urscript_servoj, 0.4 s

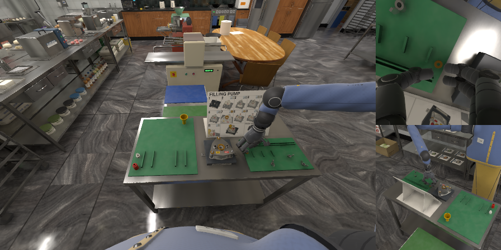R joints 100 62 -120 125 -71 -7 41, 566 -377 38, -1 0 -100, -34 94 0, 20, tips 0 -22 158, 15 20 160, -15 20 160. Torso joints 787. Base. Camera 135 -11 722, 68 -2 -73, -3 -100 -1
servoj([1.7492, 1.0773, -2.0867, 2.1778, -1.2395, -0.1284, 0.7113])
rq_move(222)
set_thumb([0.000, -0.022, 0.158])
set_index([0.015, 0.020, 0.160])
set_middle([-0.015, 0.020, 0.160])
set_torso([0.787])
set_base([0.000, 0.000, 0.0000])

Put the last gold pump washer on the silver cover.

servoj([1.7431, 1.0781, -2.0875, 2.1758, -1.2352, -0.1346, 0.7109])
set_index([0.015, 0.021, 0.160])
set_middle([-0.015, 0.021, 0.160])
set_base([0.000, 0.000, -0.0002])
